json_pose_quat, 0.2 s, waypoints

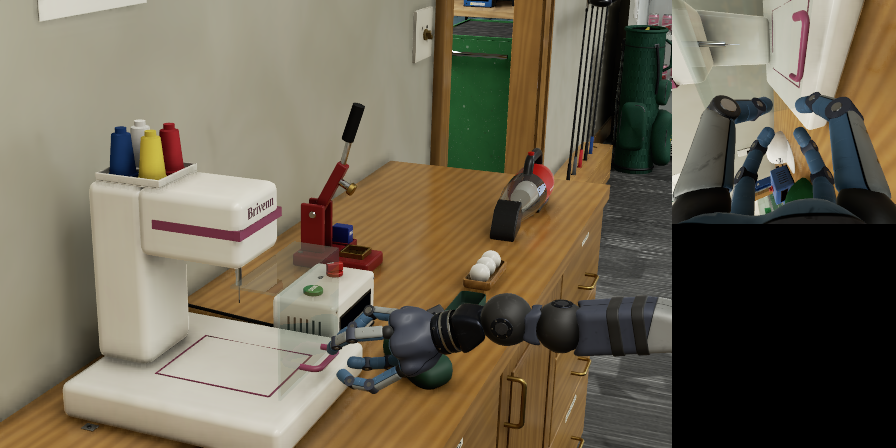R 463 133 149, 89 26 -38, -46 58 -67, 42, tips 0 -29 147, 29 0 147, 0 29 147, -29 0 147. Base. Camera -385 1252 807, 58 -75 -31, -79 -62 1
{"arm": {"position": [0.463, 0.133, 0.149], "rotation": [0.539, -0.432, 0.708, -0.145], "gripper": 0.042, "thumb": [0.000, -0.029, 0.147], "index": [0.029, 0.000, 0.147], "middle": [0.000, 0.029, 0.147], "ring": [-0.029, 0.000, 0.147]}, "base": [0.000, 0.000, 0.000]}

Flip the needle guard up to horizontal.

{"arm": {"position": [0.464, 0.133, 0.149], "rotation": [0.539, -0.431, 0.708, -0.146]}, "base": [-0.020, -0.027, -0.067]}
